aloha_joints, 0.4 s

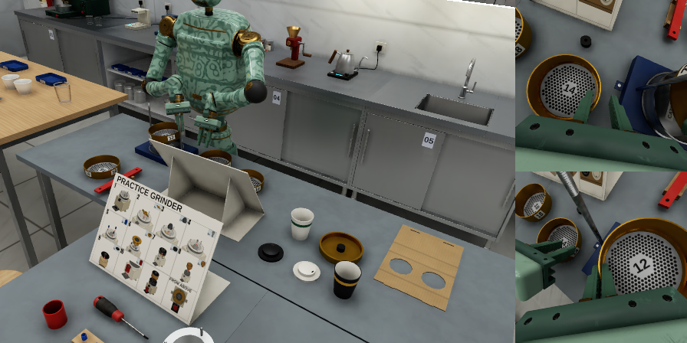R joints 29 12 -63 116 49 -100 -124, 346 69 128, 32 44 -84, 73 -68 -7, 4. L joints 72 41 -123 132 47 -104 -25, 334 188 83, 52 10 -85, 19 -98 0, 30. Torso joints 387. Base. Camera 1579 1250 939, -73 -44 -52, -55 84 5
[1.265, 0.712, -2.155, 2.310, 0.815, -1.823, -0.435, 0.27, 0.500, 0.205, -1.107, 2.029, 0.855, -1.742, -2.158, 0.04, 0.387, 0.000, 0.000, 0.000]

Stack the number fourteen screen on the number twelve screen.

[1.264, 0.711, -2.154, 2.309, 0.817, -1.825, -0.433, 0.27, 0.479, 0.216, -1.127, 2.029, 0.826, -1.721, -2.155, 0.00, 0.387, 0.000, 0.000, 0.000]
